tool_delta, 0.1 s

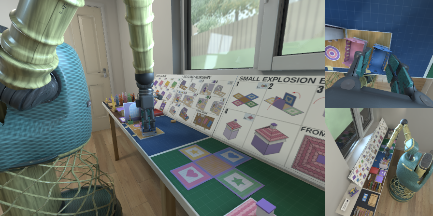R -79 253 686, 0 100 1, 28 1 -96, 50. Camera 304, -1 24 97, 100 5 0

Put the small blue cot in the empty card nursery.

R500500485
